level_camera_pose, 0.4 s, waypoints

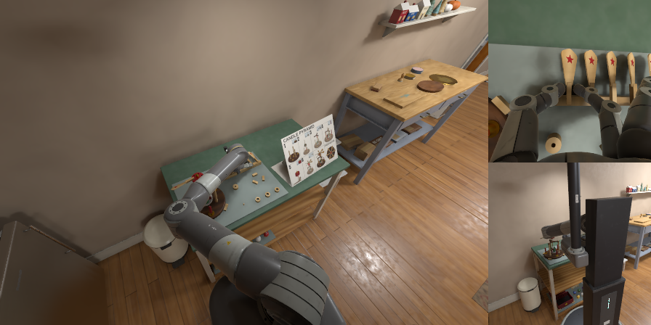R -79 901 780, -18 88 44, 88 -6 48, 14, tips 0 -20 176, 30 125 157, 0 17 179, -30 124 157. Base. Camera 954, 0 73 68, 100 0 0
R480725445482588544588494548014t500500500i500500500m500500500r500500500 B500500500

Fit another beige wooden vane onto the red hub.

R480726445482588543588494548000t500506500m500494500
